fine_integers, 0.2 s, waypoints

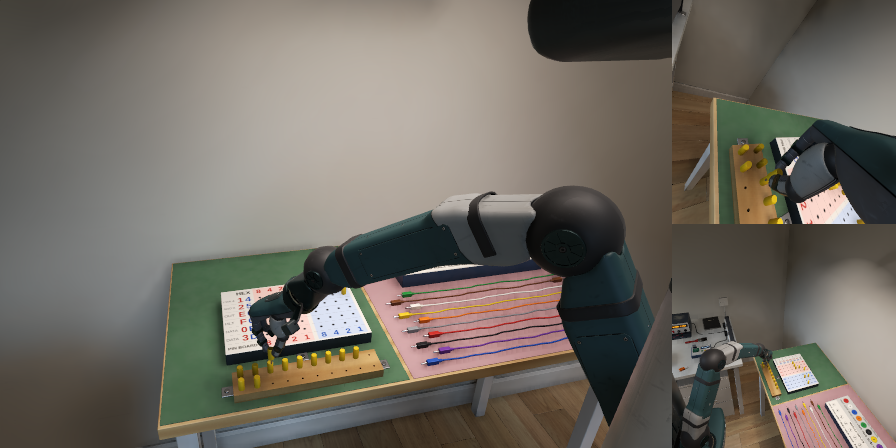R 399 490 91, 0 0 -100, 59 81 0, 0, tips 15 36 124, 16 57 125, 7 44 69. Camera -274 411 692, 89 -5 -45, -4 -100 3
39891,49004,9077,9725,29859,16,0,1492,3575,12356,1601,5729,12507,670,4367,6941

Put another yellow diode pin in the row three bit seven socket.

43827,49731,9842,10391,29632,27,0,1609,4778,11946,1772,4477,12003,668,4375,6739
